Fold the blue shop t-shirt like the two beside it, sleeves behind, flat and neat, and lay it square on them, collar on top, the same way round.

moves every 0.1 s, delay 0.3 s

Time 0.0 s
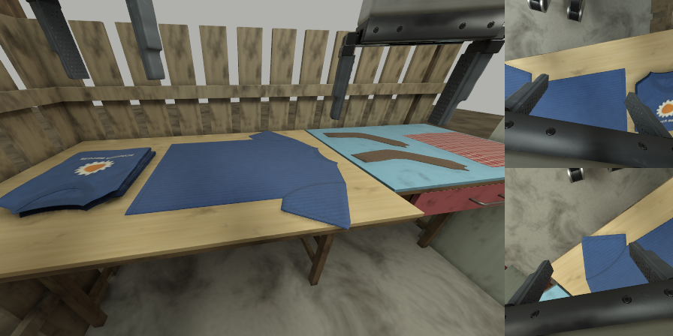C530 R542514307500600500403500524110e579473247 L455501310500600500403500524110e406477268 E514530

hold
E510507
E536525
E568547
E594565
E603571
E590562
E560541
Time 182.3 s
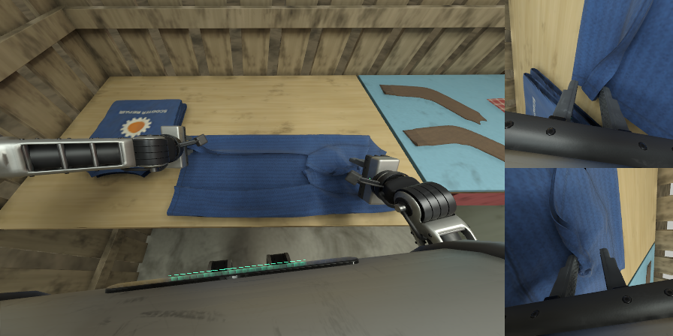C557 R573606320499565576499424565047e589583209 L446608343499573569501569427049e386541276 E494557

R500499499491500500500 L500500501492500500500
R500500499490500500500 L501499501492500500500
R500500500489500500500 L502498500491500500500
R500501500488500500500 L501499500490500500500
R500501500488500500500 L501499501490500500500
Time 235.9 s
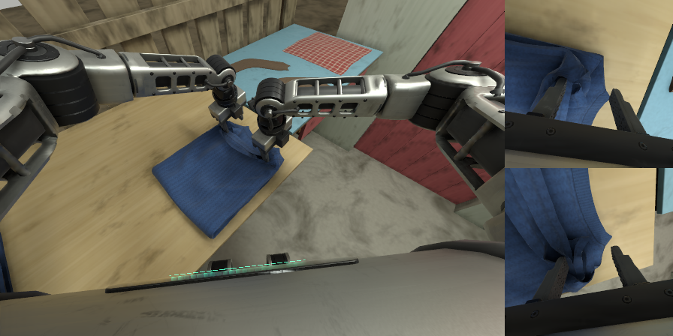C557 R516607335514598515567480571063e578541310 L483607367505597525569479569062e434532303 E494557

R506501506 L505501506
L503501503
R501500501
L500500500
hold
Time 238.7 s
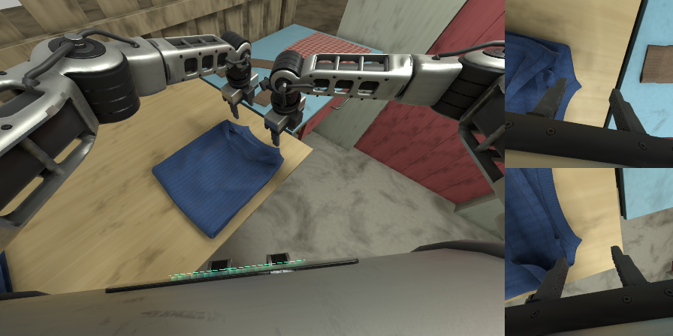C557 R523597343514598515567480571063e582535309 L490597375504597524569480570062e446530304 E494557

R475488489498500501500 L470488493495500498500
R473489489498500501500 L467490493495500498500
R473492488 L467492492495500497500
R475496488499500501500 L470496492
R477498489 L473498492498500499500e476493494
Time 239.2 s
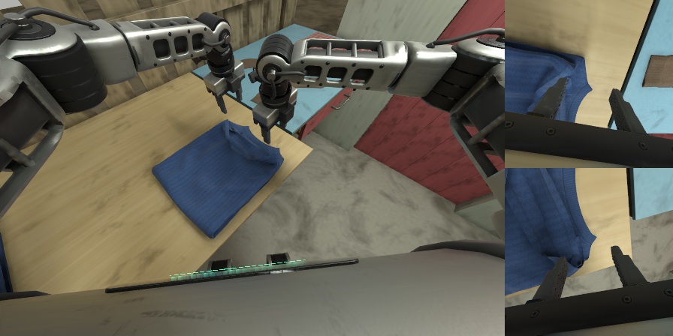C557 R514591339512598513568482572063e576533312 L479591372507598517568483571062e435526304 E494557

R478500490499500501500 L475500492498500500500e480494495
R478500490 L475500492
R479500489499500501500 L475500492499500501500
R479500490 L476500493
R480500490 L477500493499500501500
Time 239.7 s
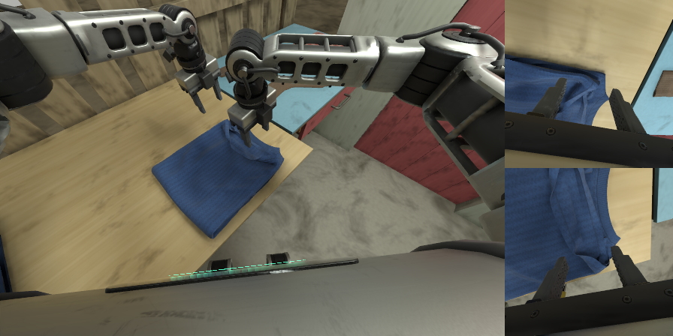C557 R501588333511599511568485572063e566533314 L464588368510599511568485572062e421523301 E494557

R480501490500500501500 L477501492
R480501490 L478500492
R480500490499500501500 L479500492
R481500491 L480501492499500501500
R482501491 L480501492
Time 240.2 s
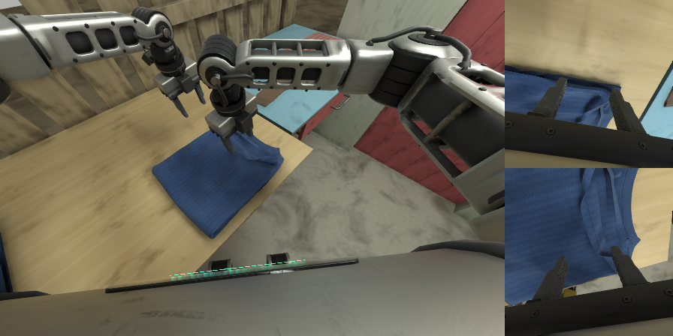C557 R488589327509599510568487572063e554534315 L449589363509599510568487572062e408523295 E494557

R483501491 L481501493
R484501491500500501500 L482501493
R484501492 L483501492499500501500
R484501492499500501500 L484501493
R485501492 L485501493
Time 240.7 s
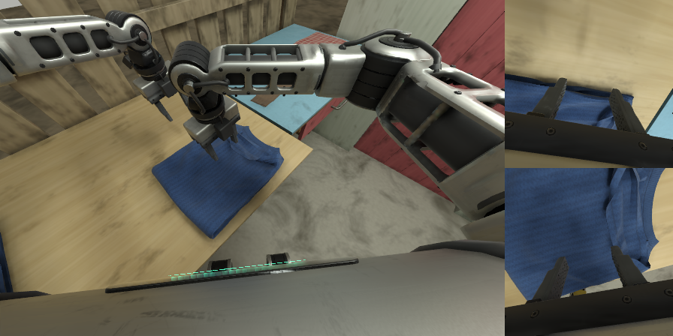C557 R478589322509599509568488572063e545535315 L439589359508599509568488572062e400522291 E494557

R486501492 L485501493
R488501493 L486500494
R489501494 L488501494499500500500
R489501494 L490501494
R490500495 L491501495
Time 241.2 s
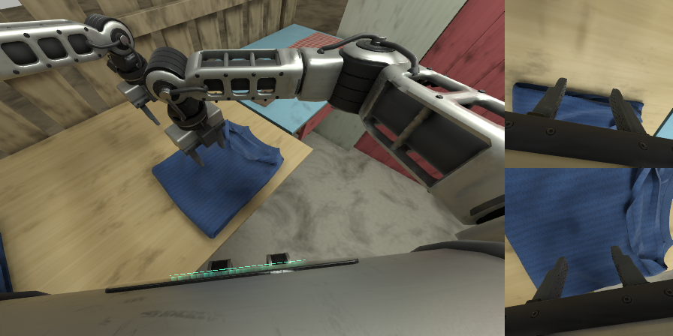C557 R470589317507599508568489572063e538535313 L430589355507599509568489572062e394522286 E494557

R494500497499500501500 L494500497
hold
R500500500500500500500 L500500500
R500500500
B499500500
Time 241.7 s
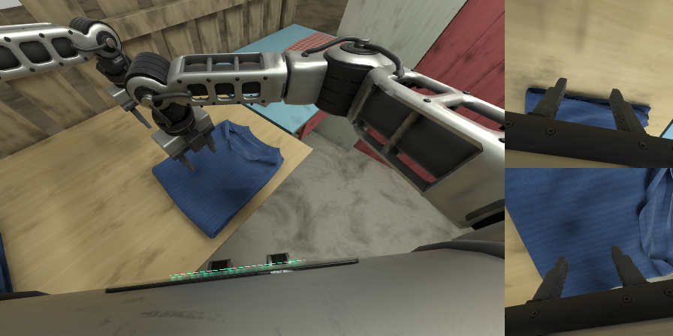C557 R465590315507600507568490572063e534535312 L425590353507599508568489572062e392522284 E494557

B491500500
B477500500
B462500500
B450500501
B445500501
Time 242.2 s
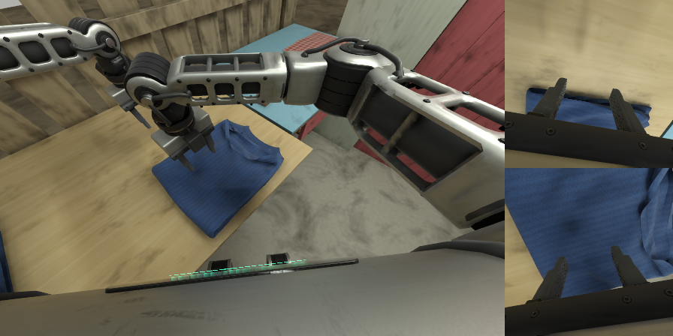C557 R465590315507599507568490572063e534535310 L426590353507599507568490572062e392522281 E494557

B447500501
B455500500
B467500500
B483500500
hold
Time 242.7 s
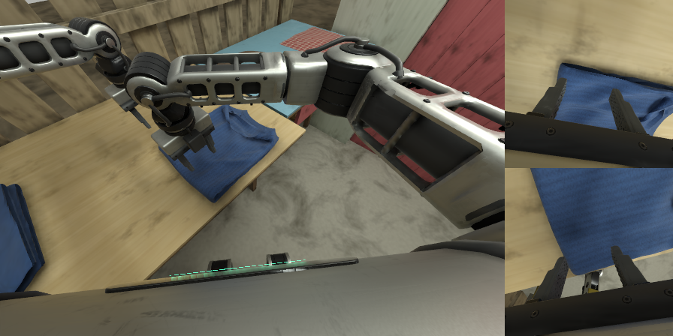C557 R465590315507599508568490572063e534535311 L425589353507599508568489572062e392523282 E494557

hold
hold
hold
hold
hold
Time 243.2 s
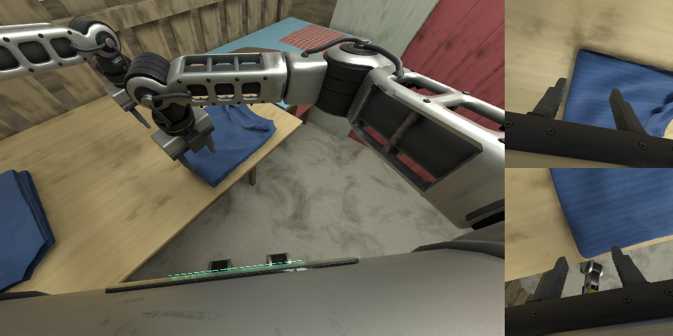C557 R465590315507599507568490572063e534535312 L425590353507599508568489572062e392522284 E494557

R500505500500500500486 L500505500500500500486
R500510500 L500510500
R499515500 L499516500
R499518500 L499519500
R499520499 L499521499
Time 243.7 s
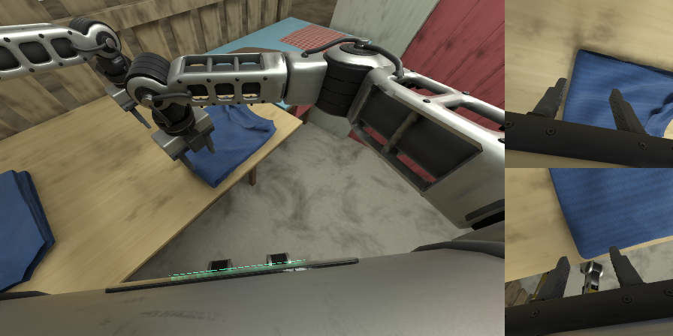C557 R465590315507599508568490572049e534536312 L425590353507599508568489572057e392523284 E494557

R500521500 L500522499
R500521500 L499521500
R500519500 L499520500
R499516500 L500516500
R499512500 L500512500
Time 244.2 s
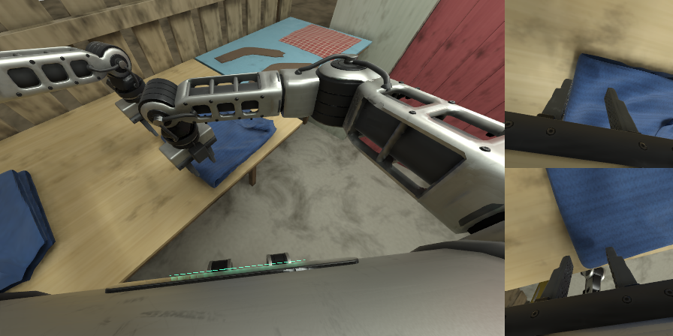C557 R465601315507599507568490572049e533542311 L425602353507599508568489572048e393529285 E494557

R499506500 L500507500
hold
hold
hold
hold
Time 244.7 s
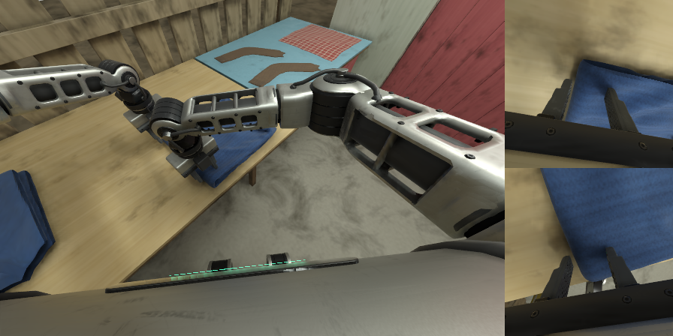C557 R465608315507599507568490572049e533544310 L425609353507599508568489572048e394531285 E494557

hold
L499499501
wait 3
R501502500 L501501500
R501504500 L501504500
R500506500 L500506500
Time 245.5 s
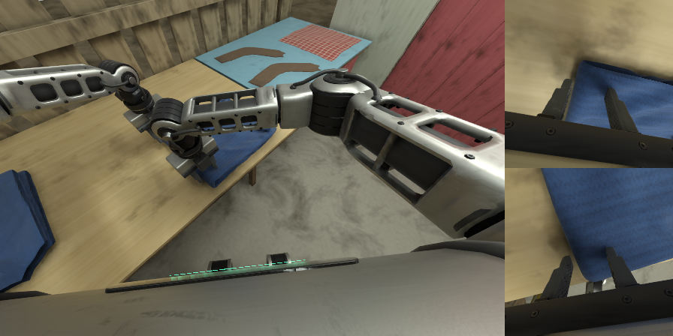C557 R465608315507599508568490572049e533544310 L425608353507599508568489572048e394531285 E494557

R500506500 L500506500
R500506500 L500505500
R500505500 L500505499
R499505500 L500506499
R499506500 L500506500
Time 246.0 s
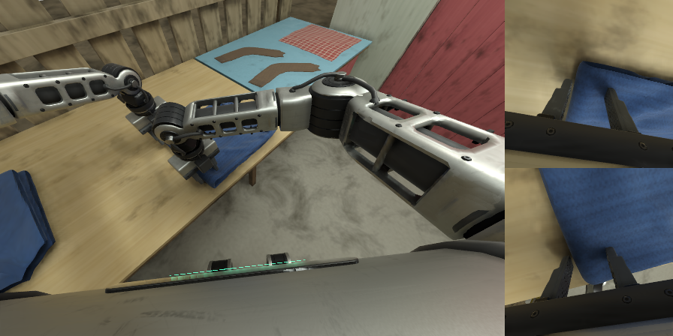C557 R465611315507599508568490572049e533545310 L425611353507599508568489572048e394532286 E494557

R500506500 L500505500
R501506500 L500505500
R500506500 L500506500
R500506500500499499500 L500506500
R500500501500500500500 L500500500
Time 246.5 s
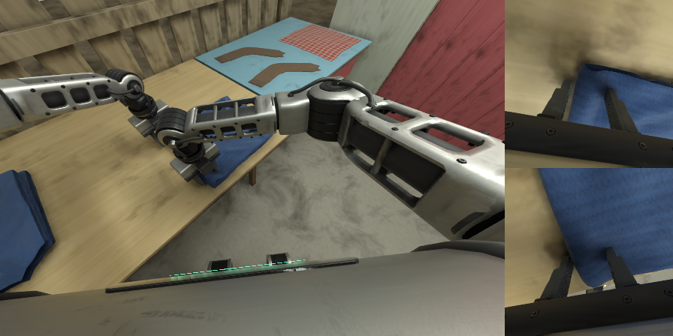C557 R465613315507599508568490572049e532547310 L425613353507599508568489572048e395534286 E494557

hold
hold
hold
hold
hold
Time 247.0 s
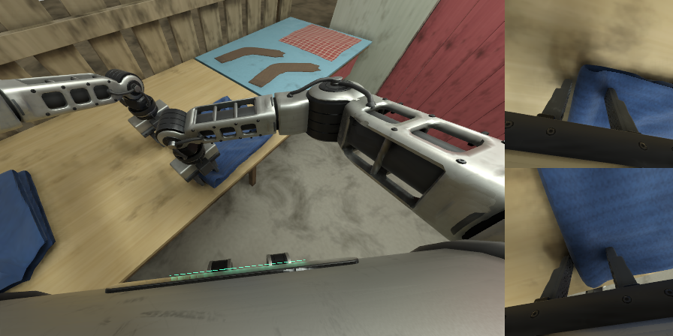C557 R465613315507599508568489572049e532547309 L425613353507599508568489572048e395534286 E494557

hold
hold
R501502500 L500503500
L500504500
R500503500 L501505500
hold
L500504500
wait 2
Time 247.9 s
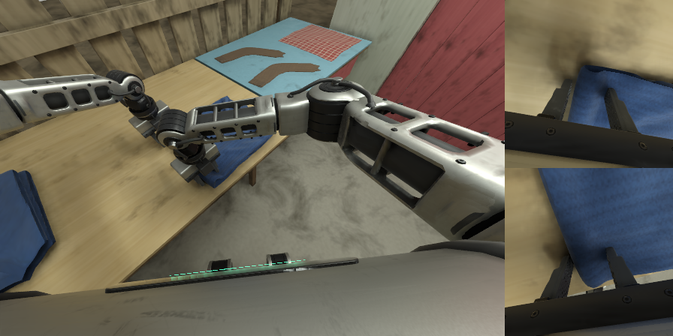C557 R465613315507599508568489572049e532547310 L425614353508599509568489572048e395534286 E494557

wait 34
R501503501499499500460 L500504500499500501460
R501503501499499500460 L500504500499500501460
R500503500499500500490 L499505499499500501490
R500504500500501500495 L499506498499500500494
R500502500500500500490 L501504500499500500490
R500503500499500500495 L500506499498500500494
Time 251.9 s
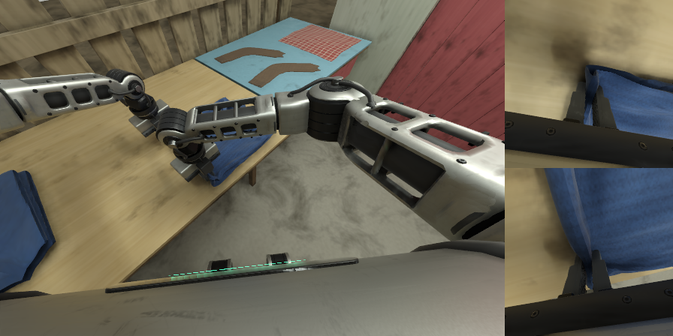C557 R465613315507599508568489573025e532547310 L425613353507599508568489572027e395534287 E494557

R500503500499500500493 L500505500499501500492
L500505499499501501495
L500505499499500501495
hold
hold
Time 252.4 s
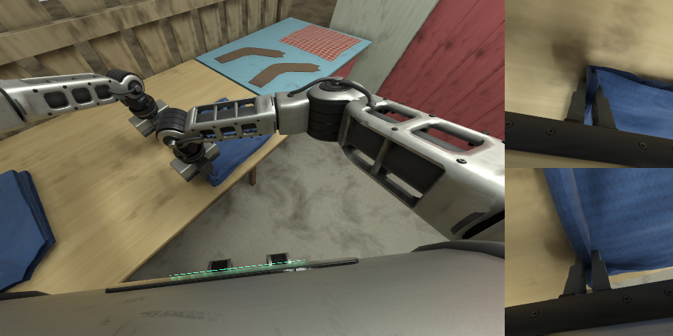C557 R465613315507599508568489572009e532547310 L425613354507599508568489572009e395534287 E494557

hold
L500504499
hold
L500505499
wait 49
R500499500 L500501499
R500494500 L500497499
R500491500 L500493499
R501489500499500500500 L500490500499500500500
R501488500 L500488500
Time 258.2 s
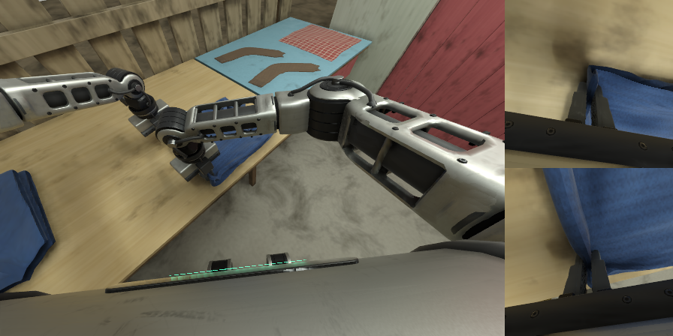C557 R465612315507599508568490573009e532546310 L425612353507599508568490572009e395533286 E494557

R500487501 L501486501499500501500
R500486501499500501500 L501485501
R501485500 L501485501
R501485501 L500484500499500500500
R500484501499500500500 L500482500
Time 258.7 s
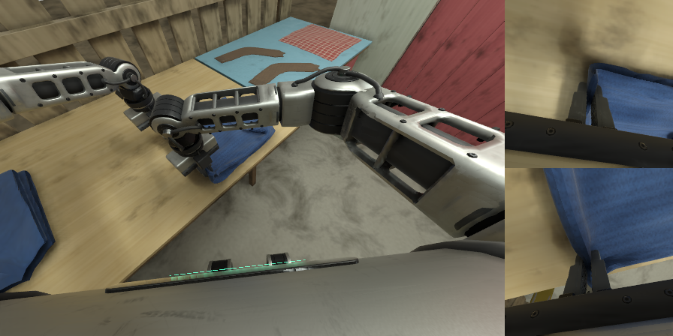C557 R465605315506600506568491573009e533543311 L425606353506600506568491572008e395530286 E494557

R501483500 L501482500499500501500
R501482500499500501500 L501482501499500501500
R501481501 L501481501
R501480502 L501479501499500501500
R501480501499500501500 L502478502499500501500
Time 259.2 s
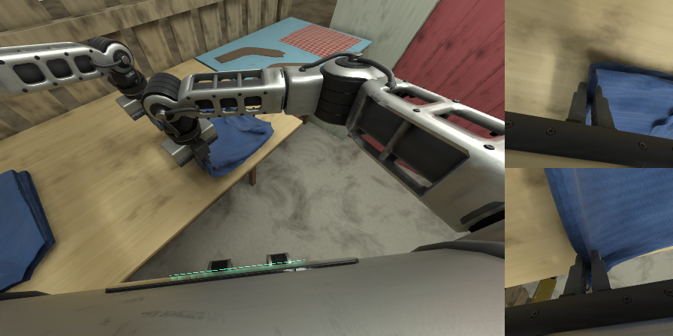C557 R466596316505600505568493573009e535539312 L426596353505600505569493572008e394526286 E494557

R502479501 L503478502499500501500
R503477502 L503477502
R502476502499500500500 L503476502499500501500
R502476502499500501500 L503475503498500501500
R503476502 L504474503
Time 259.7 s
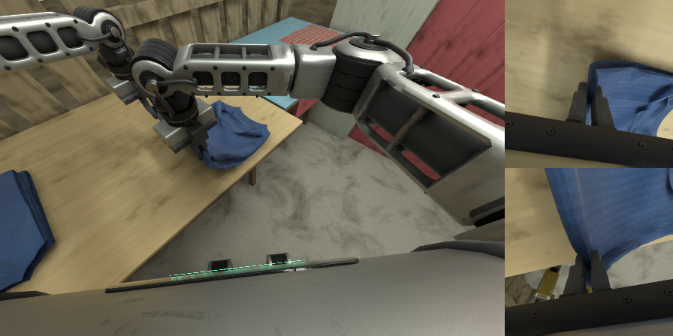C557 R467584316504600504568495573009e537533313 L427584354504600503569495573008e395521287 E494557

R503475502499500501500 L504474503499500501500
R503474502 L503473503
R504474503499500500500 L503473503499500501500
R504474503499500501500e505478500 L504473503499500501500
R504474503e505476500 L504474502499500501500e509485502
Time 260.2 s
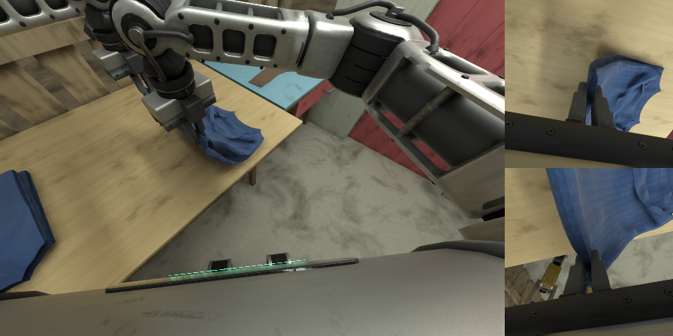C557 R468571318502600502568497573009e538526314 L429570356502600501569498573008e399515289 E494557

R504474503499500501500e504477499 L503473501499500501500
R504475502e504477498 L502472500499499501500
R504475503499499500500e504479497 L502473500499498501500
R505474503499498500500e505478496 L503472500500497500500
R506473503500497500500e506476495 L503471499500497500500
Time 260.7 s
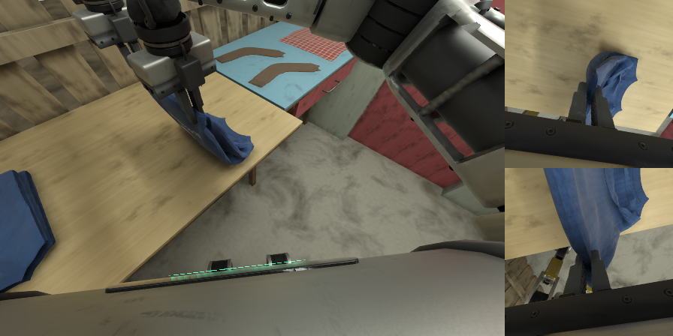C557 R470557319501600500568499573009e541515314 L430555357500600499568500573008e404508290 E494557

R506473502500497500500e505476494 L504471498500497500500
R507472503500497500500e505476493 L504471498500496500500
R508473503500497500500e505480494 L504472498500496500500
R508474502500497500500e505480493 L504473497500497500500
R507476502500497500500e504479492 L504476497500497500500
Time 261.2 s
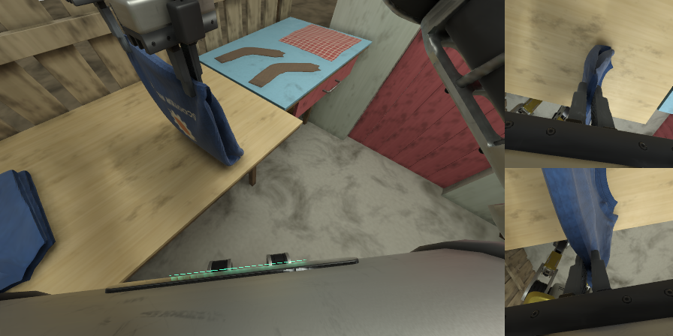C557 R473542321500600500565500576009e543502311 L432540356500600499564500577008e408501290 E494557

R508477502500497500500e504482493 L505479496500496500500
R509480502500497500500e505485493 L505483496500496500500
R509482502500496500500e506484492 L505487496499496500500
R509485502500496500500 L505489496499495500500
R508488502500495500500 L505490494500493500500
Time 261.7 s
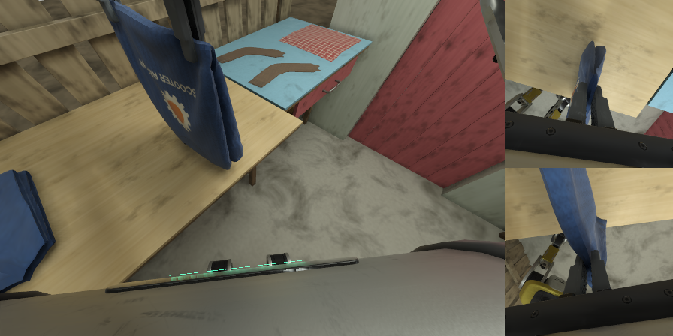C557 R478529322500600500560500580009e546492307 L435527354500600500559500581008e412495290 E494557

R509490501500494500500 L505491493500493500500
R509490501500493500500e506492496 L504491493500493500500
R509491501500493499500e507490495 L505491492500493500500e500490493
R509491501500493500500e507492495 L506492491500493500500e499489493
R510491500500493500500e508493496 L506492491500494500500
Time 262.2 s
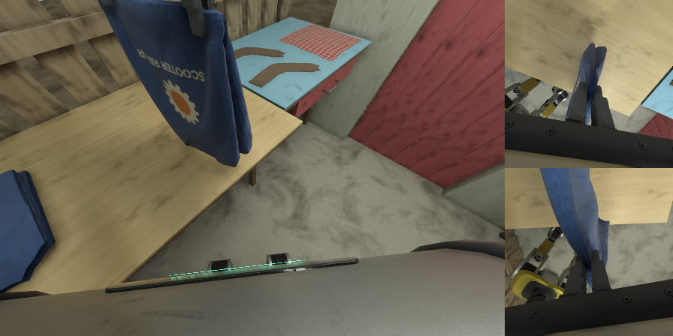C557 R483522323500600500552500586009e550487305 L437522351500600499549500587008e412492289 E494557

R510492500500493500500e508493496 L506493490500494500500
R510493499500493500500e508493496 L506493490500494500500
R510493499500493500500e509494495 L506494489500493500500e498492493
R510493499500494500500e508494495 L506494489500493500500e498490491
R510493499500494500500e508494495 L506494489500494500500e497491492
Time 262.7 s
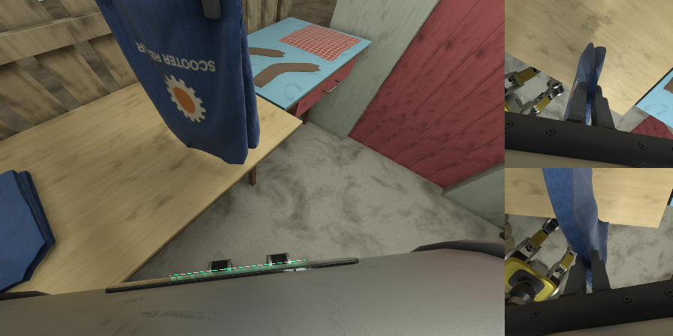C557 R488518323500600500540500592009e554483302 L440518346500600500538500592008e411488285 E494557

R510495499500494500500e508494495 L506495488500495500500e497493493
R510496499500494500500e508495496 L506496488499495500500
R510495499500494500500e508497497 L506496488499494499500
R510495499500494500500 L506496488500494499500
R510496499500495499500 L505496488500495500500
